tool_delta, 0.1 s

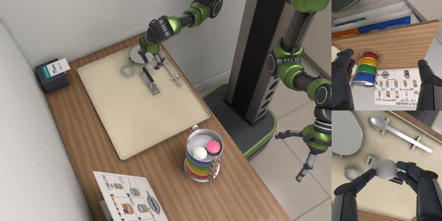R -104 1039 903, 1 100 -1, 85 -2 -53, 41, tips 0 -31 145, 12 28 147, -12 28 146. L 364 936 404, -41 91 -8, 19 0 -98, 126, tips 0 75 145, 12 -74 147, -12 -74 147. Base. Camera 1139, -3 85 53, 100 4 0

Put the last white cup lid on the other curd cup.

R484450492500500500486t500504499i500496499m500498500 L500500500 B500500500
